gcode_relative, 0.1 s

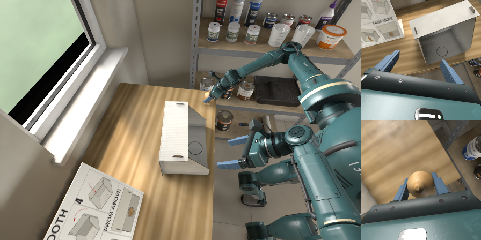R 436 -470 44, 43 -21 -88, -43 -90 0, 54. L 427 -18 256, 71 -16 -69, -45 -85 -27, 105. Base. Camera 570 245 783, 2 -60 -80, -100 -3 0

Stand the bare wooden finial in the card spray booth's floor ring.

T1 G91 G1 X0.0 Y0.0 Z16.0 A0.0 B0.0 C0.0 S39.6
